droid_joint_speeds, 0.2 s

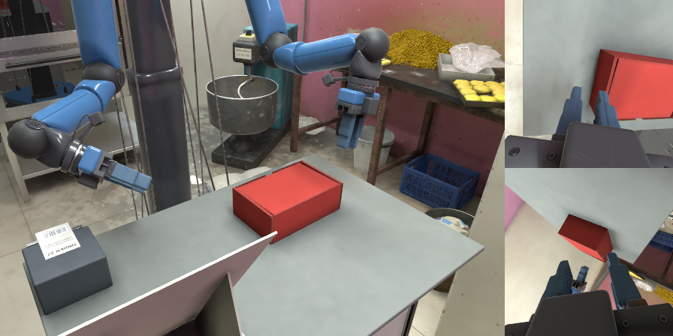R joints 44 -5 98 61 -101 45, 421 -277 157, 47 74 -48, -79 12 -60, 47. L joints 3 19 91 16 -106 4, 560 180 176, 7 -26 -96, 2 -96 26, 20. Torso joints 845. Base. Camera 1125 -507 604, -70 51 -50, 59 81 0

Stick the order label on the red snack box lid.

[0.85, 0.03, -0.24, 0.24, -0.04, -1.09, 0.54, 0.00, 0.00, 0.00, 0.00, 0.00, 0.00, 0.79, 0.000, 0.000, 0.000, 0.00]
